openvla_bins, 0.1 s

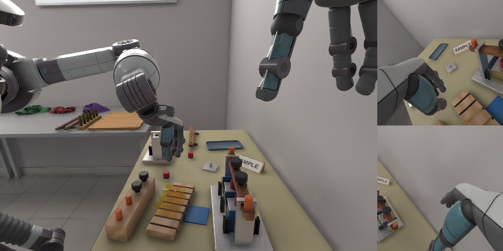R 153 -53 242, 2 95 32, 93 -13 35, 119, tips 21 -14 152, 30 130 154, 6 130 155. L -56 95 674, 2 94 33, -47 30 -83, 14, tips 22 -40 153, 34 -75 155, 9 -74 154. Base. Camera 461, -2 -95 -32

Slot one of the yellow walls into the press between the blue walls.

128 128 128 128 128 128 255 128 128 128 128 128 128 128 128 128 131 137 119 128 120 125 30 128 128 128 128 128 128 128 128 128 128 128 128
